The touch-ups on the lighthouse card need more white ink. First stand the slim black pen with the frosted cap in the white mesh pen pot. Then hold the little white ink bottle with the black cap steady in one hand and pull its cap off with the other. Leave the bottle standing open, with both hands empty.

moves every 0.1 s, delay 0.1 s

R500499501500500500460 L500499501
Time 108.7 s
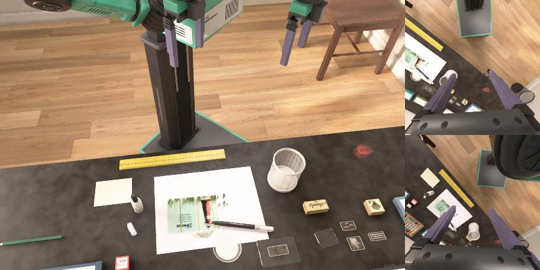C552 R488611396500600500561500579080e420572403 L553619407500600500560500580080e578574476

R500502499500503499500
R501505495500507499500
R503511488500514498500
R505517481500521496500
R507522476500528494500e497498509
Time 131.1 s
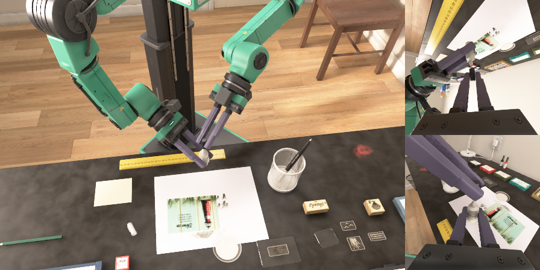C552 R501669360573550454447500415023e436571376 L497649360452561437580500439013e563595460

L500488502
L500493502
hold
hold
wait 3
L500499502
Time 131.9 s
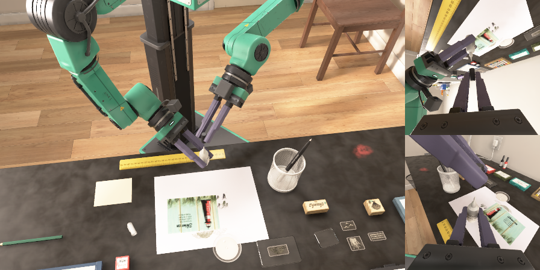C552 R501669360573550454447500415023e436571376 L497645360452561437580500439013e564592460

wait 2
R495499498500503500500 L504500504500499500500
R488500494501507501500 L509502506500497500500
R479502489501512501500 L517506510500495500500
R472504484501516501500 L525510513500493500500
R468504481501518501500 L529514514500492500500
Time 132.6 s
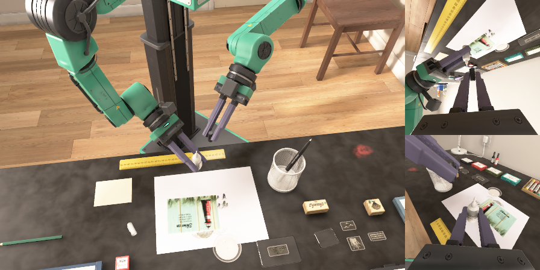C552 R493670355564552444434500425023e436570376 L504648364457562434584500445013e568597466

R466504480501519502500 L530517514500491500500
R465504480501519501500 L528523514500492499500
R465504481500519500500 L526529512500493499500
R465504481499520500500 L522532510500493500500
R466504481499520500500 L519532510500494500500
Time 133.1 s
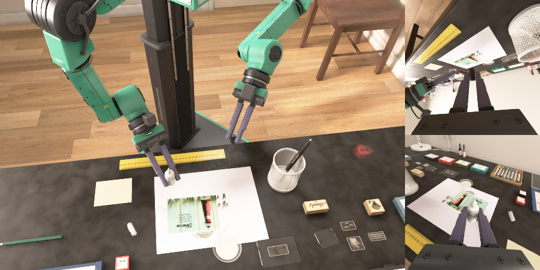C552 R474673343541553426412501452023e435571376 L519662370467562429591500457013e570608478

R467503482499519500500 L519531510500495500500
R468503483498517500500 L518531509500495500500
R470504484498517500500 L517531508499495500500
R472507486498515499500 L513529507499495500500
R480512491498511499500 L509524505
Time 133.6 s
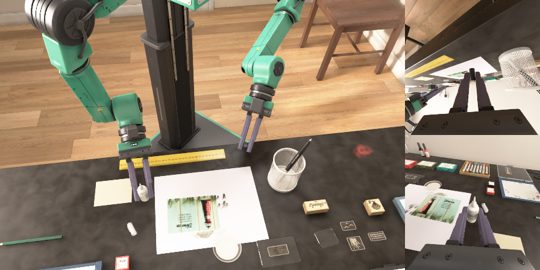C552 R458676334516551416402501482023e433575378 L528679374473562426594500466013e565617485

R489517495498506500500 L504518503
R496518499 L502512501
R499516501 L500508501
R501510501 L500504501
R501505501
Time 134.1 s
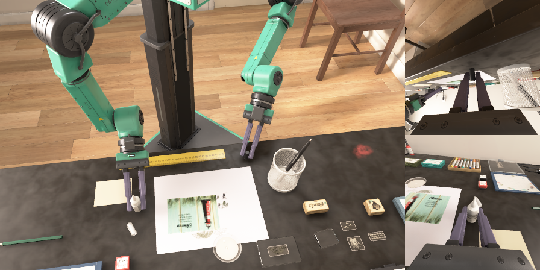C552 R455684332512550414401500487023e429585383 L529686375474562426594500467013e561620485

L500500501
hold
hold
R500499502500500500532 L500499501500500500527
hold
R499499501
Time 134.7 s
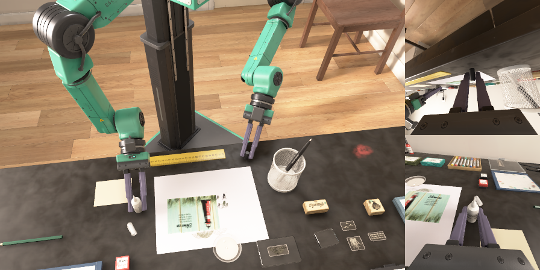C552 R455685332512550414401500487046e429585383 L529686375474562426594500467016e561620485

hold
R500498501 L500498502
R500495504 L500495504
R499490507 L502490506
R498480512 L503482510
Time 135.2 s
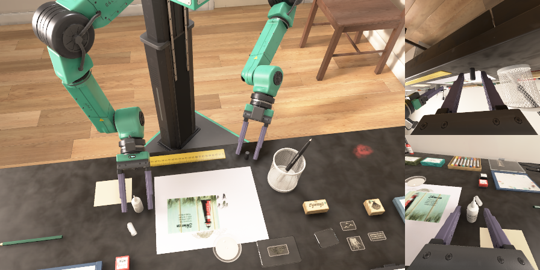C552 R455684333512550414401500487055e430583382 L529685376474562426594500467040e563619487

R498471517 L505474514
R498467521 L506467518e525485516
R497465521 L506462520500500500500e527482517
R497465520 L506464519e523483516
R497468519 L505470517e518485513
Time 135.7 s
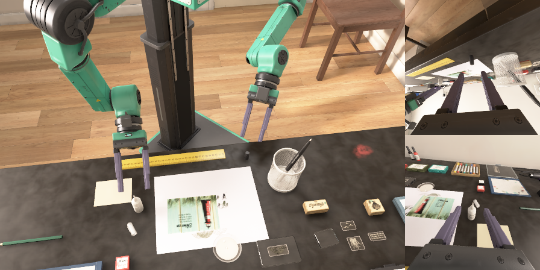C552 R454670341512550414401500487055e435571376 L532671383474562426594500467040e572614494

R498477514 L503479512
R498486509 L501487507
R499493504 L500493503
hold
hold
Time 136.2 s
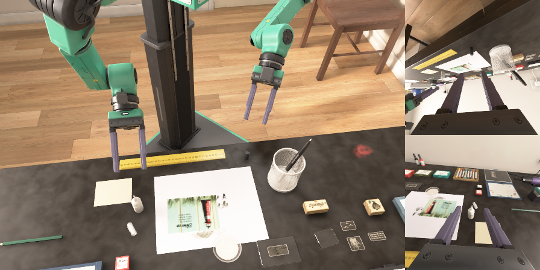C552 R453660347512550414401500487055e440562373 L533661388474562426594500467040e578609498

hold
hold
hold
hold
hold
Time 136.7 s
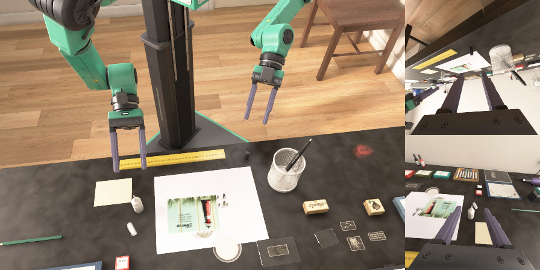C552 R453660347512550414401500487055e440562374 L533661388474562426594500467040e578609498

hold
hold
hold
hold
hold
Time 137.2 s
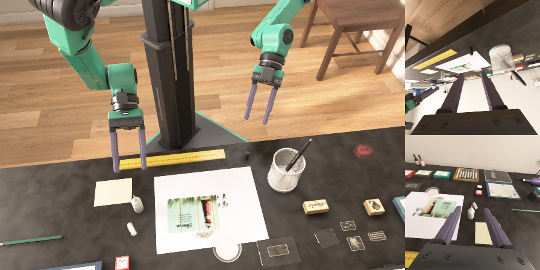C552 R453660347512550414401500487055e440562374 L533661388474562426594500467040e578609498

done
